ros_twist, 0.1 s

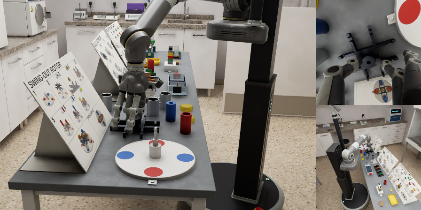R 243 715 49, 0 0 -100, 0 100 0, 30, tips 0 -27 175, 30 101 174, 0 26 177, -30 97 176. Base. Camera -300 1762 519, 38 -86 -34, -91 -40 2

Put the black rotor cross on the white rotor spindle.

twist: {linear: {x: 0.016, y: -0.018, z: 0.133}, angular: {x: 0.00, y: 0.00, z: -0.04}}
gripper: {position: 0.015}
thumb: {thumb_x: 0.000, thumb_y: 0.000, thumb_z: 0.000}
index: {index_x: 0.000, index_y: 0.000, index_z: 0.000}
middle: {middle_x: 0.000, middle_y: 0.000, middle_z: 0.000}
ring: {ring_x: 0.000, ring_y: -0.014, ring_z: 0.005}
cmd_vel: {linear: {x: 0.000, y: 0.000}, angular: {z: 0.00}}
